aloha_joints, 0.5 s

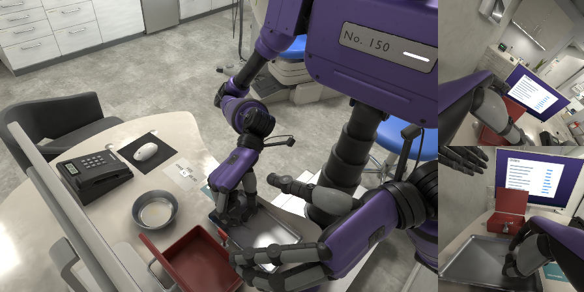R joints 15 29 -44 135 -3 -74 75, 609 -84 12, 24 46 -85, 97 -19 17, 2, tips 30 61 195, 31 101 198, 11 78 114, -18 74 101, -39 72 91. L joints 26 8 -15 134 24 -78 83, 729 61 329, 31 -89 -32, -93 -35 8, 168, tips 26 18 216, 37 -182 218, 7 -183 219, -22 -184 213, -49 -181 180. Torso joints 394. Camera 1021 235 828, -51 -52 -68, -72 70 1
[0.458, 0.135, -0.258, 2.334, 0.412, -1.362, 1.451, 1.00, 0.026, 0.018, 0.216, 0.037, -0.182, 0.218, 0.007, -0.183, 0.219, -0.022, -0.184, 0.213, -0.049, -0.181, 0.180, 0.269, 0.508, -0.762, 2.351, -0.046, -1.295, 1.312, 0.01, 0.030, 0.061, 0.195, 0.031, 0.101, 0.198, 0.011, 0.078, 0.114, -0.018, 0.074, 0.101, -0.039, 0.072, 0.091, 0.394]

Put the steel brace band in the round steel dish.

[0.458, 0.135, -0.258, 2.335, 0.412, -1.362, 1.451, 1.00, 0.026, 0.018, 0.216, 0.037, -0.182, 0.218, 0.007, -0.183, 0.219, -0.022, -0.184, 0.213, -0.049, -0.181, 0.180, 0.270, 0.507, -0.763, 2.351, -0.046, -1.297, 1.311, 0.04, 0.030, 0.059, 0.195, 0.030, 0.105, 0.199, 0.010, 0.077, 0.126, -0.018, 0.072, 0.109, -0.037, 0.068, 0.100, 0.394]
